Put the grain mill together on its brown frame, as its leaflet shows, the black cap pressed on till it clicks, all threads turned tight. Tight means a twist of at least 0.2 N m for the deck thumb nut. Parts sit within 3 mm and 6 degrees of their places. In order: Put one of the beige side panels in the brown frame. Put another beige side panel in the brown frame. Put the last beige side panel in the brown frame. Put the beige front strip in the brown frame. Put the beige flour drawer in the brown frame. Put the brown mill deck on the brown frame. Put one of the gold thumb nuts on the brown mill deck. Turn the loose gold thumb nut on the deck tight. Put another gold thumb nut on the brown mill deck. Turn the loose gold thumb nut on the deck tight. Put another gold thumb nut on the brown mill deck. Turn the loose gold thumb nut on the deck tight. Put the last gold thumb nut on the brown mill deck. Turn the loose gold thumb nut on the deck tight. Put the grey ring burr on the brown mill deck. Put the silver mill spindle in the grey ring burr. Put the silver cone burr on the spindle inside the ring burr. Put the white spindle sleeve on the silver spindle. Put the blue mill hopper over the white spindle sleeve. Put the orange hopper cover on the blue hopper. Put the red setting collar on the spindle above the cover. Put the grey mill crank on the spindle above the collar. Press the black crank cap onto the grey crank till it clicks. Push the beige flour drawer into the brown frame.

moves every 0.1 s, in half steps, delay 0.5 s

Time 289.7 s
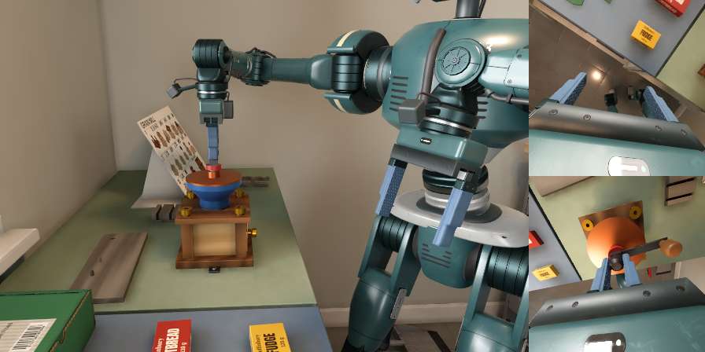C516 R471552472499600501494499600022e494506542 L548555378471595488462500592101e613508328

R500490500
R500476500
R503458498
R522436479
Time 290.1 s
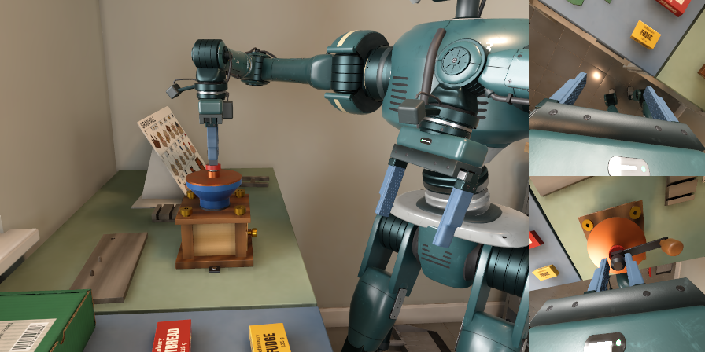C516 R471552472500600501494499600037e494506542 L548555378471595488462500592101e613509328

R544424455e464482455
R568432430e451472434
R581448415e445464416
R588456410e447456402
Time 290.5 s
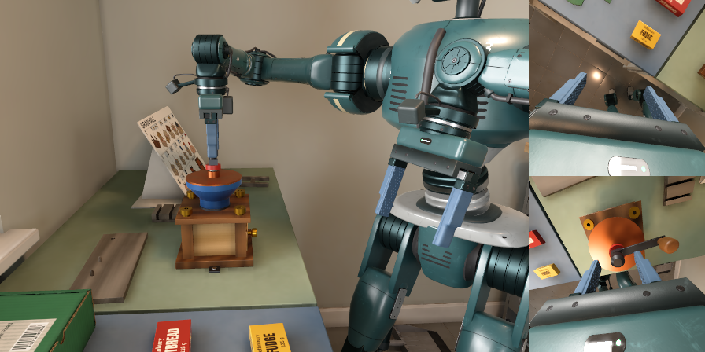C516 R471547472499600501494499600059e493506542 L548555378471595488462500592101e613508328

R588458410
R586464411
R579476419
R556502444
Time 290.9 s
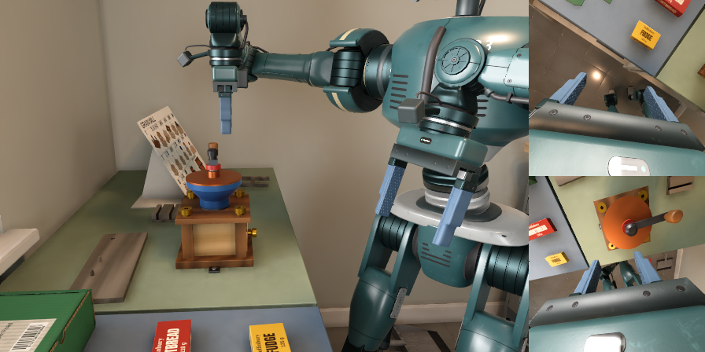C516 R487532456499600501494499600059e483501529 L548555378471595488462500592101e613508328

R529522469
R509522488
R502508496
hold
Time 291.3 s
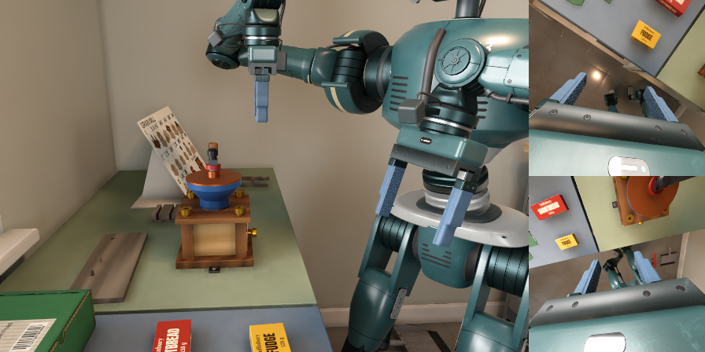C516 R504526438499600502494498600059e475491506 L548555378471595488462500592101e613508328

hold
hold
hold
B500500497
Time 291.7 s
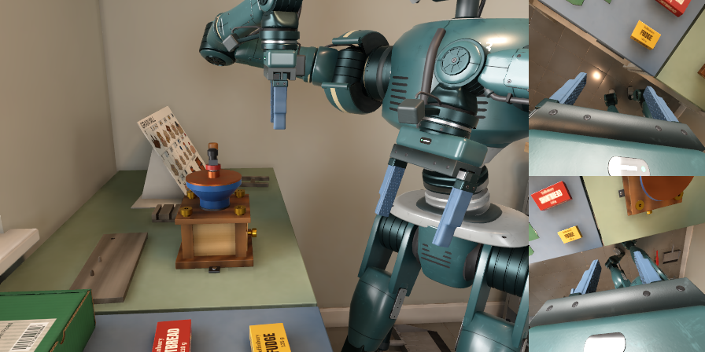C516 R506529436500600501494499600059e474491501 L548555378471595488462500593101e613508328

B500500490
B500500478
B500500466
B500500455
B500500446
B500500437
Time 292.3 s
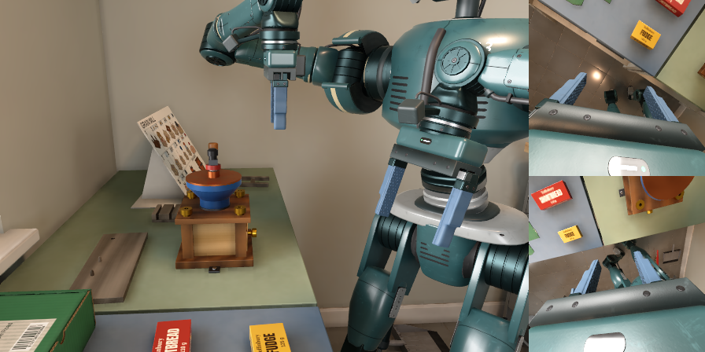C516 R506529437500600501495499600059e475491502 L547555379471595489463500593101e611508327

B500500430
B500500425
B500500422
B500500421
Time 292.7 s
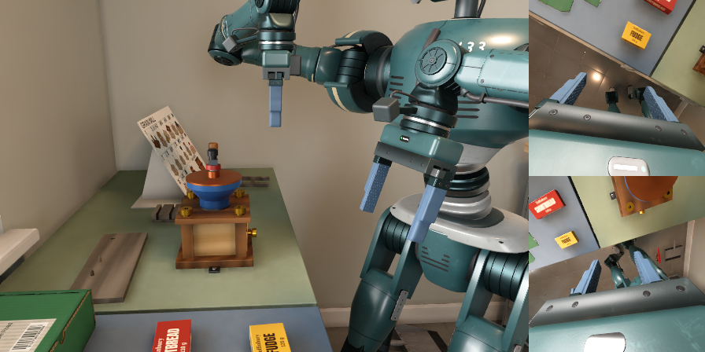C516 R504529448500600501508499600059e481491517 L538555386470595492475500597101e595508327

B500500421
B500500423
B500500426
B500500432
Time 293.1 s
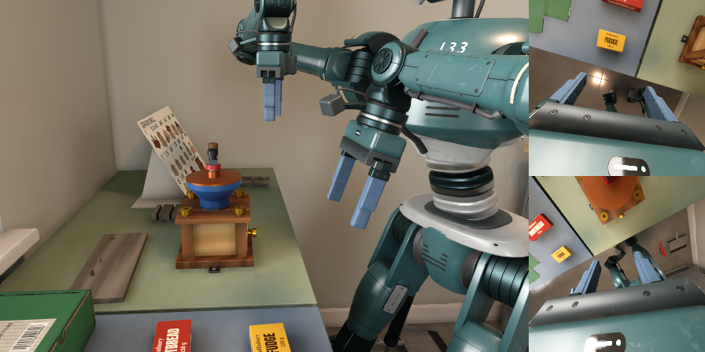C516 R505529466501600501526499597059e498491541 L526555398469595498494500600101e568508330

B500500439
B500500448
B500500458
B500500469
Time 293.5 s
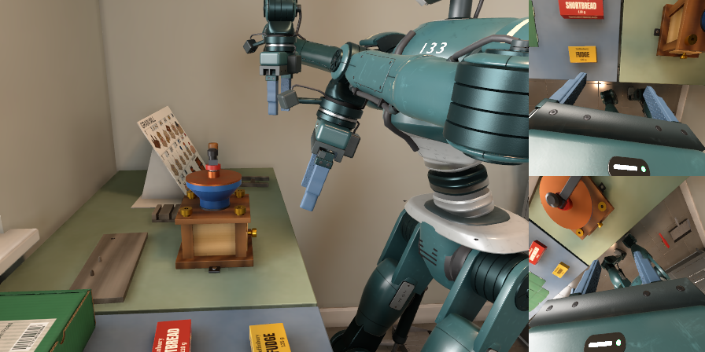C516 R511529490501600501550499587059e520491561 L514555418470595506519500598101e540508340

R500500500 B500500480
hold
hold
hold
